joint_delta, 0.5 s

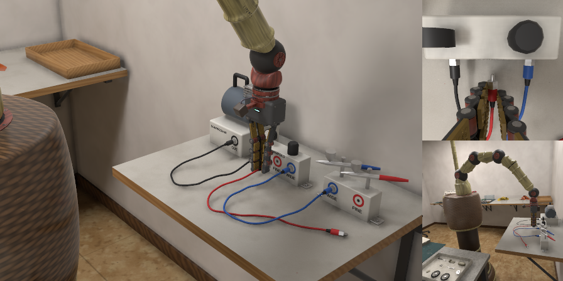R joints 30 54 30 60 0 36 -4, 627 -341 56, -1 0 -100, -43 -90 0, 11. Torso joints 404. Base. Camera -552 -686 686, 84 34 -42, 38 -92 0

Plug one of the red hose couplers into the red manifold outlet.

R498538471455500536501490 B500500500
